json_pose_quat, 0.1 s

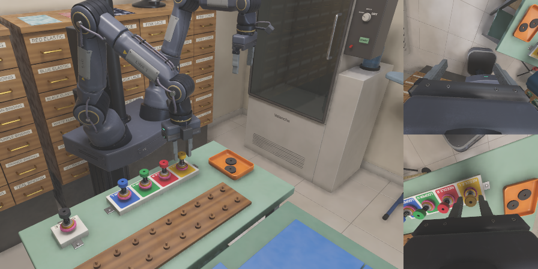R 439 -179 75, 0 0 -100, 46 89 0, 37. L 443 214 259, 0 0 -100, 0 -100 0, 110. Base. Camera 928 -832 624, -46 73 -50, 84 54 1
{"right": {"position": [0.439, -0.179, 0.075], "rotation": [0.002, 0.234, 0.972, 0.001], "gripper": 0.037}, "left": {"position": [0.443, 0.214, 0.259], "rotation": [0.000, -1.000, 0.000, 0.001], "gripper": 0.110}, "base": [0.000, 0.000, 0.000]}

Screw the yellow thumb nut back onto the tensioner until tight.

{"right": {"rotation": [0.001, 0.005, 1.000, 0.002]}, "left": {"rotation": [0.001, -1.000, 0.000, 0.001]}}
